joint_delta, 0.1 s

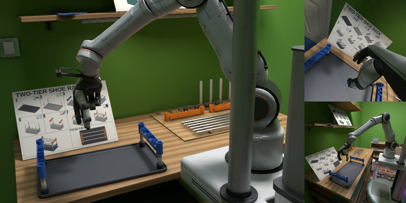R joints -41 24 99 -43 43 53, 576 387 182, -12 3 -99, 99 -1 -12, 78, tips 21 21 176, 33 119 178, 9 120 178, -14 57 94, -31 55 84. Torso joints 544. Base. Camera -587 607 602, 88 -38 -29, -41 -91 -4

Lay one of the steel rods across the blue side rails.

R564466548576456401482t500508500i500488500m500488500r500500500l500500500
